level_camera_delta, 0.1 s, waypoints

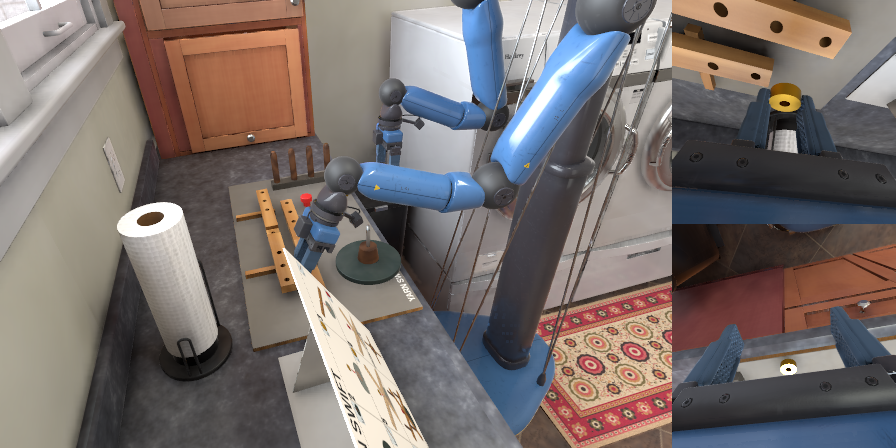R 130 586 1164, -5 100 -1, 26 1 -97, 94. L -101 580 690, -45 88 -17, 36 0 -93, 31. Base. Camera 683, -2 56 83, 100 4 0

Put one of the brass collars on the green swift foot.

R500500500500500500500 L571465556500501499470 B500500500
